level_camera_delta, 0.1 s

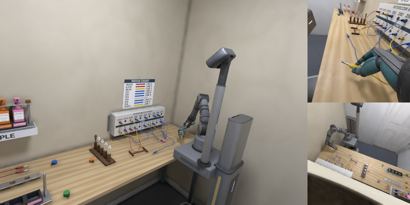R 340 703 1466, 8 86 -51, -100 5 -7, 3, tips 13 29 105, 13 51 106, 6 38 53. Base. Camera 777, 3 26 96, 99 -11 0

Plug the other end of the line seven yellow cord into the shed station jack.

R492459526509539497497t500509497i501491497m500500500
